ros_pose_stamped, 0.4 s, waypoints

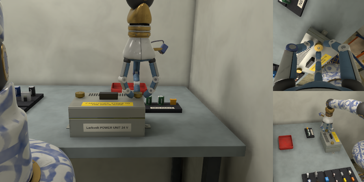R 461 -121 100, 0 0 -100, -93 -38 1, 32, tips 0 -24 146, 21 12 146, -21 12 147. Base. Camera -151 -278 274, 93 25 -26, 26 -97 2
pose: {position: {x: 0.4609, y: -0.1209, z: 0.0998}, orientation: {x: 0.829, y: -0.559, z: -0.001, w: 0.002}}
gripper: {position: 0.0320}
thumb: {thumb_x: 0.0000, thumb_y: -0.0239, thumb_z: 0.1464}
index: {index_x: 0.0209, index_y: 0.0121, index_z: 0.1463}
middle: {middle_x: -0.0208, middle_y: 0.0119, middle_z: 0.1465}
base: {forward: 0.0000, left: 0.0000, turn_left: 0.000}

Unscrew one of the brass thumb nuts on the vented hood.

pose: {position: {x: 0.4601, y: -0.1207, z: 0.0972}, orientation: {x: 0.619, y: -0.785, z: 0.001, w: 0.001}}
gripper: {position: 0.0321}
thumb: {thumb_x: 0.0000, thumb_y: -0.0232, thumb_z: 0.1463}
index: {index_x: 0.0209, index_y: 0.0122, index_z: 0.1462}
middle: {middle_x: -0.0206, middle_y: 0.0121, middle_z: 0.1464}
base: {forward: -0.0001, left: 0.0000, turn_left: 0.000}
